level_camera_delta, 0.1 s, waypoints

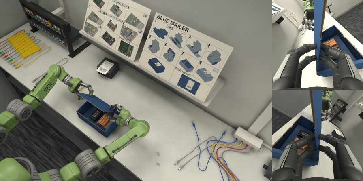R -144 1166 711, -67 37 65, 41 -54 73, 1, tips 19 -10 143, 18 8 142, -18 7 142, -18 -8 142. L -281 1166 815, 80 37 -47, -59 54 -60, 2, tips 18 10 142, 18 -8 141, -18 -8 141, -18 9 141. Base. Camera 2168, 0 81 59, 100 0 0

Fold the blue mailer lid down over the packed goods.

R490519489517487473499t500502499i500499499m500498499r500502499 L495518487531513491498t500495498i500510497m500510496r500490496 B500500500
